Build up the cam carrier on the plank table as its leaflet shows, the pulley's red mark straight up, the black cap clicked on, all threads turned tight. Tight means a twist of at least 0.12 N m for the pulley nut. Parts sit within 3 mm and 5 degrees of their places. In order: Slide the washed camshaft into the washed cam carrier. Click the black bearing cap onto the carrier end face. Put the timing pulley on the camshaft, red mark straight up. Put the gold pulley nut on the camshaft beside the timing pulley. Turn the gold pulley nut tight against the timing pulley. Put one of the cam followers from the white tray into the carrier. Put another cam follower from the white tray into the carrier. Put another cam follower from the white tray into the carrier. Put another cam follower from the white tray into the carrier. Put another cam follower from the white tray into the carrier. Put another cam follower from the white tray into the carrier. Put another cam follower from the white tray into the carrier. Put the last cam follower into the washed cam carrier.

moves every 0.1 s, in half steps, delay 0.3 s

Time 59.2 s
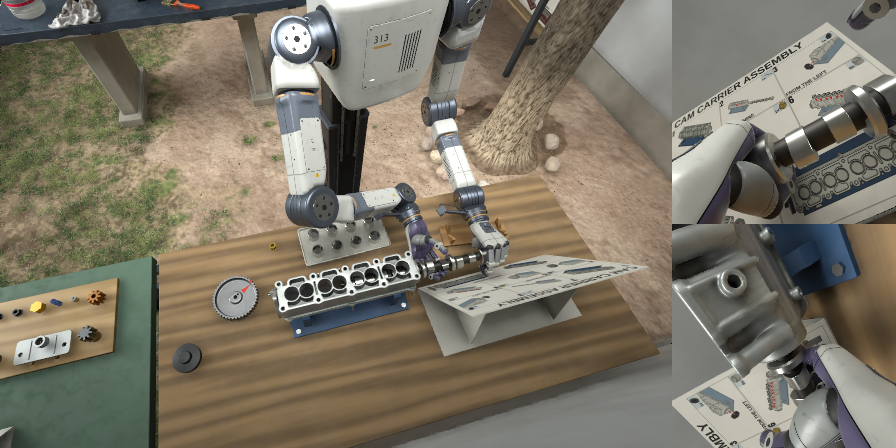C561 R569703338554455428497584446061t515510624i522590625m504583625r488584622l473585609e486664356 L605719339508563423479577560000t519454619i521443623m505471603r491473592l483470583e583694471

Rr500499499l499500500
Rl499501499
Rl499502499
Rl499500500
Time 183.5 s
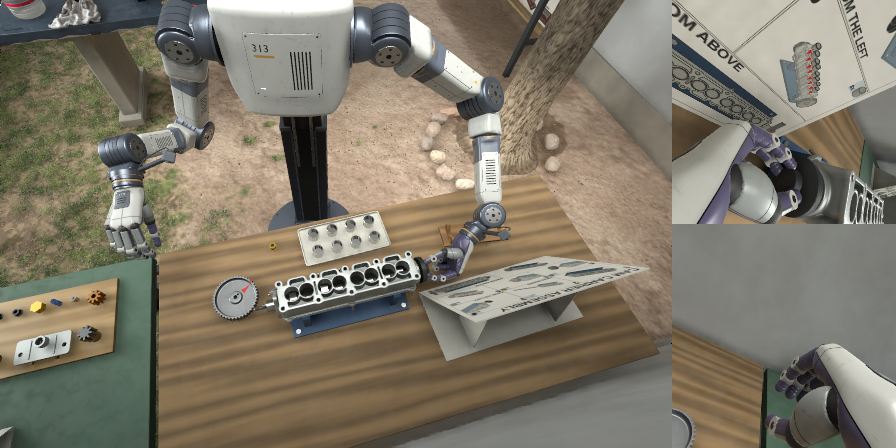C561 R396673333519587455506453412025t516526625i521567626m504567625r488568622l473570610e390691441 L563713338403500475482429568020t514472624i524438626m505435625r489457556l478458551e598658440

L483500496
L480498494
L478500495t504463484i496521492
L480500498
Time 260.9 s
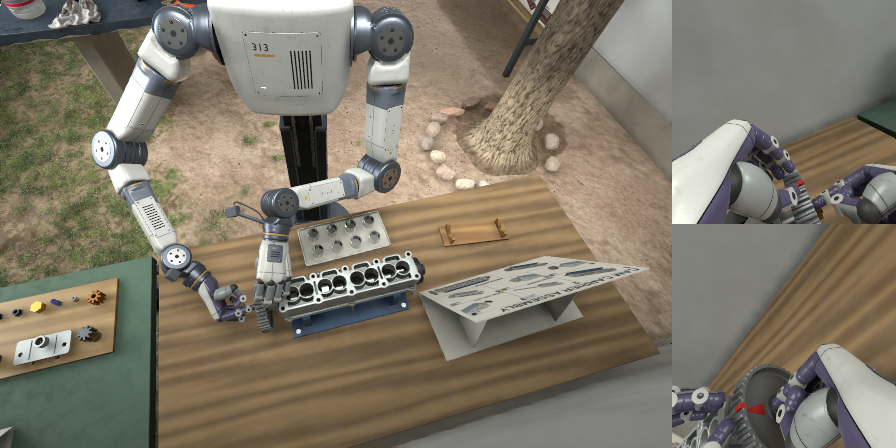C561 R449709309599512502496548413000t521544580i518546624m506544575r490540566l477538559e361666396 L456693311472585455479540589013t515467624i521439626m504439625r488438622l472436609e530688400

R458522481505472485500i499502501 Lt495508502
R458526488504472483500i500502501
R466520490503476486500i500501500
R481514495502486492500i500499500
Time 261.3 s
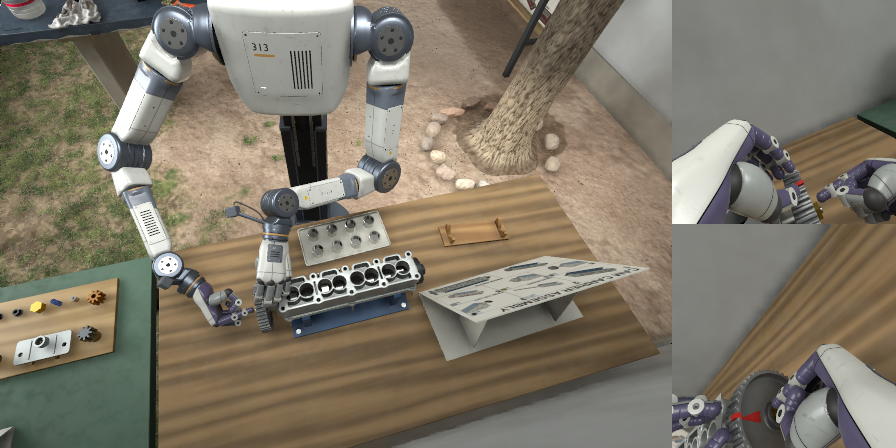C561 R446709307599509509503549413000t521544580i517547624m506544575r490540566l477538559e365668395 L456693311472585455479540589013t515467624i521439626m504439625r488438622l472436609e530688400

R492506495
hold
hold
hold
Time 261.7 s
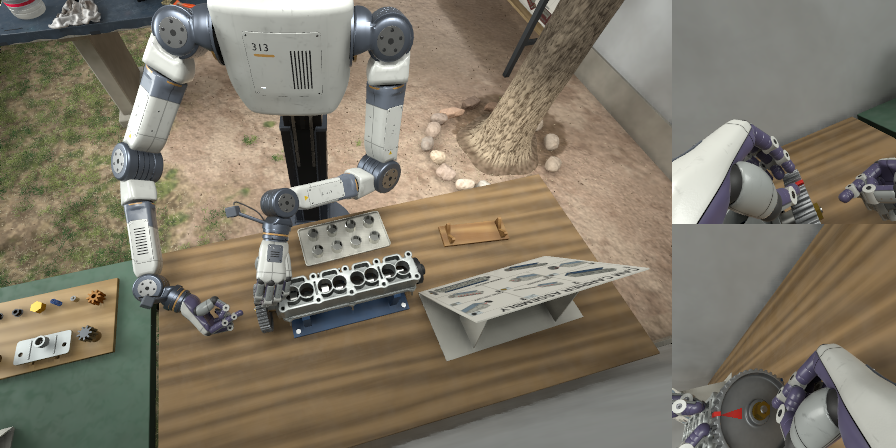C561 R439713306597500524521550416000t521544580i517547624m506544575r490540566l477538559e372670390 L456693311472585455479540589012t515466624i521439626m504439625r488438622l472436609e530688400

Rt500500502i500503501
Rt499498518i498517504
Rt497481538i498537504 Lt495510502
Rt495458540i498546500l501500500
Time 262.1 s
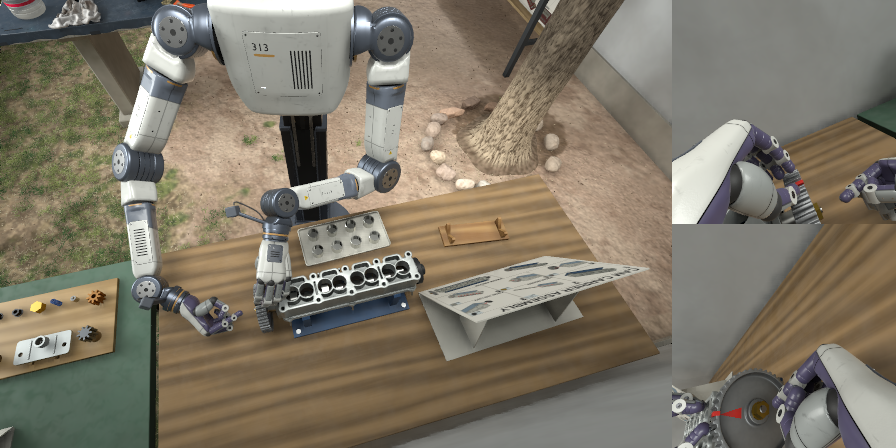C561 R439713306597500525522550416000t521544580i517548625m506544575r490540566l477538559e373670389 L456693311472585455479540589012t515466624i521439626m504439625r488438622l472436609e530688400

Rt496448523i500540495
Rt497463506l501501500
Rt499482499
Rt499493498 Lt496510501
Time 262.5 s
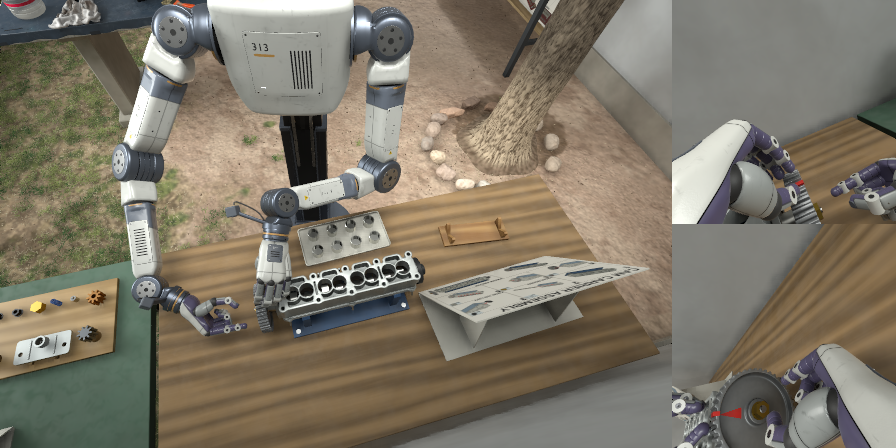C561 R439713306597500525522550416035t517517623i515589628m506544575r490540566l478538559e373670389 L456692311472585455479540589012t515467625i521439626m504439625r488438622l472436609e530688400

Rt500497499
hold
Rt500511501i500493500
R502502499t500514501i500489500
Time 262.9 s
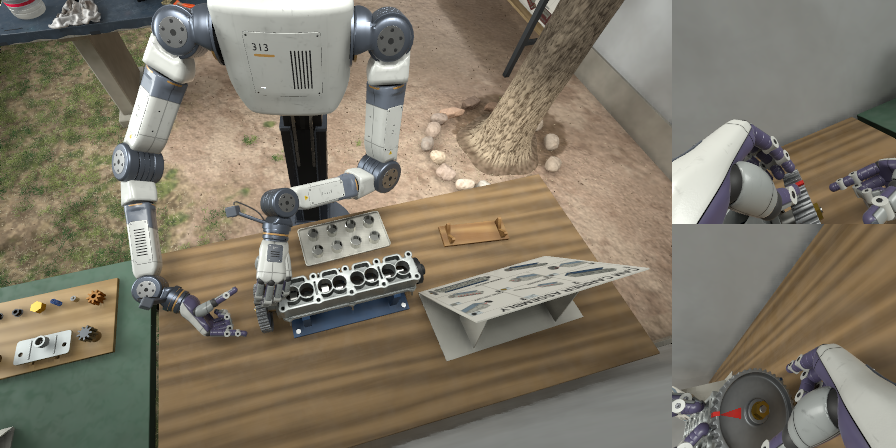C561 R439713306597500525522550416069t515488623i515602625m506544575r490540566l478539559e373670389 L456692311472585455479540589013t515467624i521439626m504439625r488438622l472436609e530688400

R503502498t500514501i500489500
R506502499t500513500i500489500
Rt500513500i500487500
R506502499t500512500i500488500
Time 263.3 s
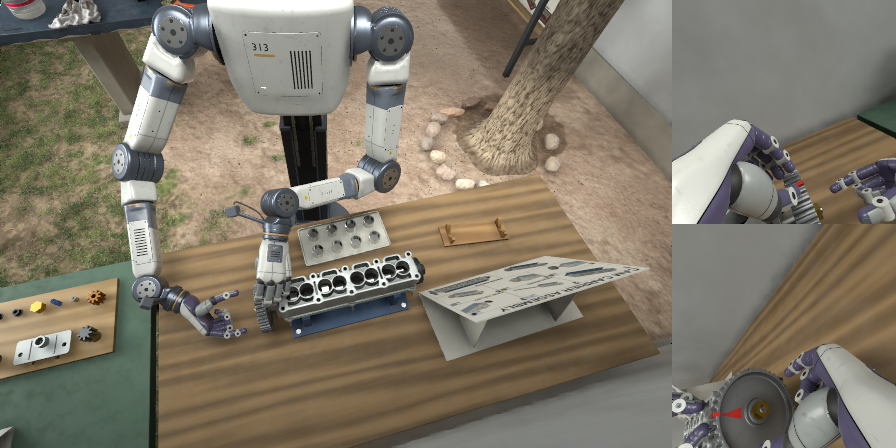C561 R439713306597500525522550416053t515500624i515592625m506544575r490540566l478539559e373670389 L456693311472585455479540589013t515467624i521439626m504439625r488438622l472436609e530688400

R506502499t500511500i500488500
R507502500497500499500t500510500i500489500 Lt495508502
R506502499t500509500i500495500
R508502498t500498500 Lt495508501
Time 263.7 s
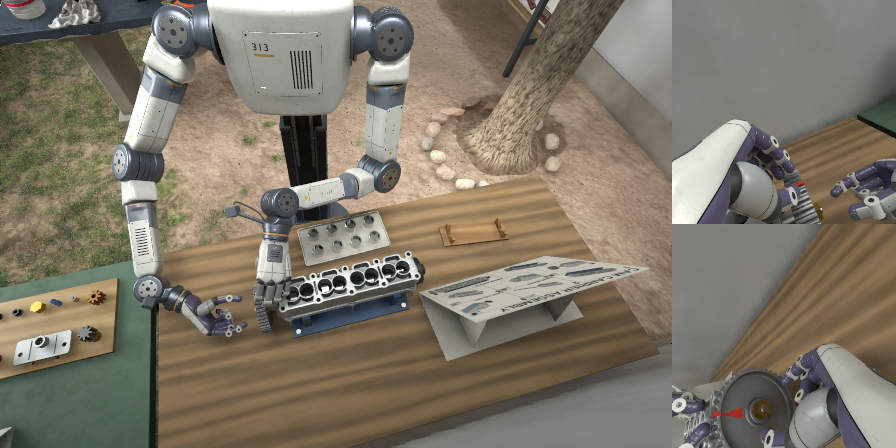C561 R440713307597500525522550416031t515514624i515578625m506544575r490540566l478539559e373670390 L456693311472585455479540589013t515467624i521439626m504439625r488438622l472436609e530688400

R508502498t500503499i500493499m500500499r500501499
R506502499t500499500i499500500m500500499r500501500
R504504500500500500500t500506499i500496499r500500499
Rt500502500i500501500m500500501r500500501 Lt496510502
